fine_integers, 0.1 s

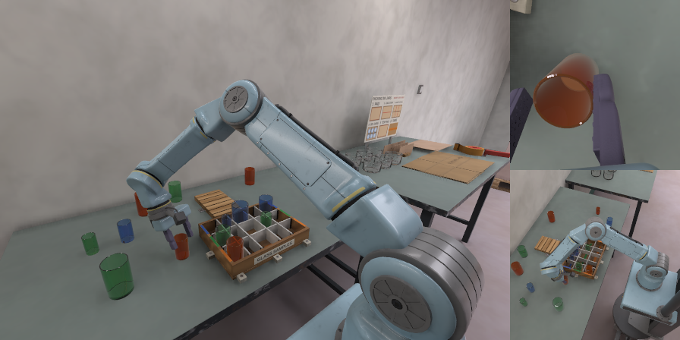R 547 194 57, -31 -16 -94, -46 89 0, 52. Base. Camera -4 315 476, 76 -54 -35, -58 -82 1
54744,19433,5677,6668,-27108,1173,5213,0,0,0

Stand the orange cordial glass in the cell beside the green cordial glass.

54751,19428,5672,6676,-27097,1113,1213,0,2,0
